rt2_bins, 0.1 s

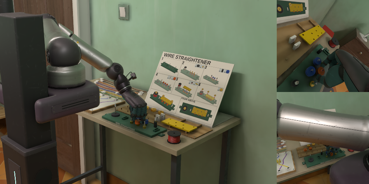R 421 1 33, 0 0 -100, 18 -98 0, 12, tips 15 27 124, 15 64 126, 6 44 64, -10 42 58, -22 40 53. Base. Camera -634 -1068 632, 67 68 -30, 71 -70 0

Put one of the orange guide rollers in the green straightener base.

0 128 128 128 128 128 128 255 128 125 129 128 130 129 128 128 128 128 128 128 128 129 128 128 128 128
